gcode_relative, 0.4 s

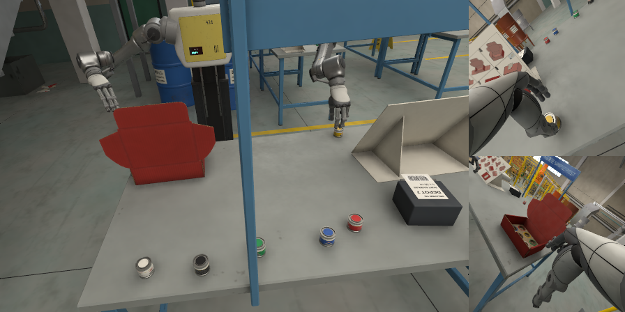R 497 -402 1002, 23 13 -97, 84 48 26, 104, tips 9 -10 133, 25 110 136, 6 112 135, -12 113 132. L 595 528 875, 0 0 -100, -100 0 0, 59, tips 12 -13 134, 26 -88 135, 7 -89 135, -11 -44 71. Base. Camera 1621 50 1409, -84 3 -54, 8 99 -8

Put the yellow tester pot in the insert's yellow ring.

T1 G91 G1 X0.2 Y-0.1 Z-0.1 A0.0 B0.0 C0.0 S103.5
T2 G91 G1 X-0.9 Y8.7 Z-0.4 A0.0 B0.0 C0.0 S58.9
